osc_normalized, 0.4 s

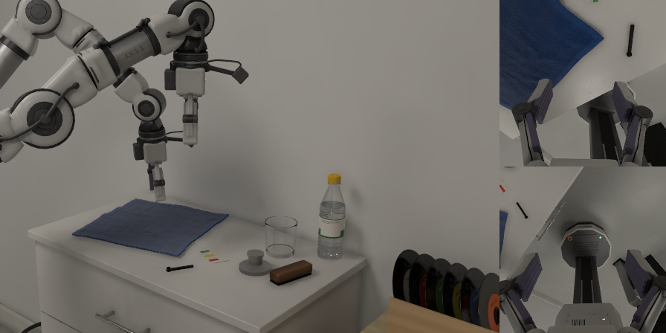R 633 8 384, 0 0 -100, 0 -100 0, 96. L 544 343 166, 6 4 -100, 23 -97 -2, 72. Camera 655 -1179 672, 7 96 -28, 100 -7 2

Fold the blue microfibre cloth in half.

[0.000, 0.000, 0.000, 0.000, 0.000, 0.000, -1.00, -0.118, 0.567, -0.141, 0.071, -0.109, 0.357, -0.24]
